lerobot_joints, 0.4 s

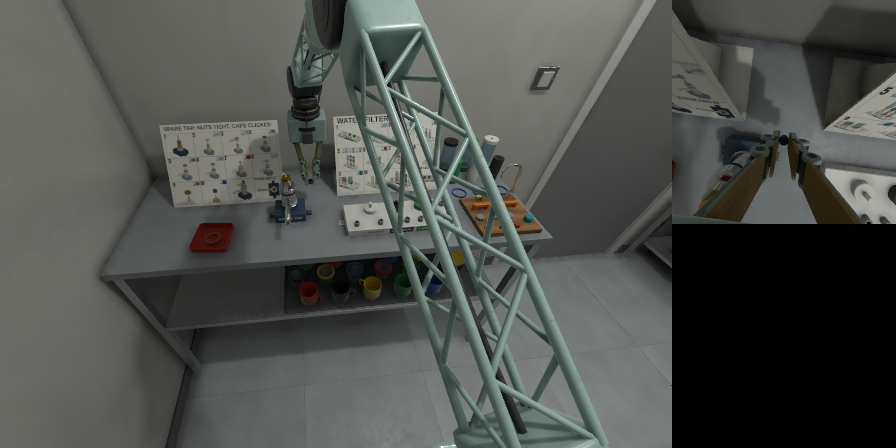R joints -12 53 72 0 54 12, 971 201 111, 1 0 -100, 0 -100 0, 17. Torso joints 143. Camera 62 201 737, 72 -8 -69, -10 -99 0
{"j1.pos": -12.1, "j2.pos": 53.4, "j3.pos": 71.7, "j4.pos": 0.1, "j5.pos": 54.3, "j6.pos": 12.1, "grip.pos": 9, "t1.pos": 143.0}

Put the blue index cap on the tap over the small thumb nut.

{"j1.pos": -14.8, "j2.pos": 47.5, "j3.pos": 72.7, "j4.pos": 0.0, "j5.pos": 59.9, "j6.pos": 14.8, "grip.pos": 0, "t1.pos": 142.9}
